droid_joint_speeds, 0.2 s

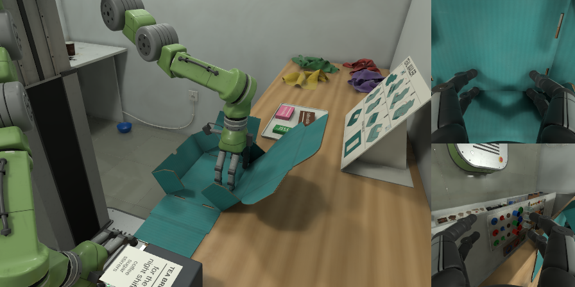R joints 40 16 24 30 74 -122 -91, 430 -322 754, 1 68 -74, 1 74 68, 91, tips 18 -53 147, 18 54 147, -18 54 146, -18 -53 147. L joints -20 22 34 30 32 -103 -39, 574 18 817, 0 0 -100, 2 100 0, 90, tips 19 53 146, 18 -53 147, -18 -53 147, -18 53 146. Torso joints 764. Base. Camera 783 -632 1317, -32 80 -51, 92 39 2

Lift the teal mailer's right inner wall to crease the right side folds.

[-0.05, -0.38, 0.32, 0.48, 0.35, -0.51, 0.57, 0.28, 0.000, 0.000, 0.000, 0.000, 0.000, 0.000, 0.000, 0.000, 0.000, 0.000, 0.000, 0.000, 0.00, 0.03, -0.05, -0.02, -0.02, 0.05, -0.02, 0.30, 0.000, 0.000, 0.000, 0.000, 0.000, 0.000, 0.000, 0.000, 0.000, 0.000, 0.000, 0.000, 0.011, 0.000, 0.000, 0.00]
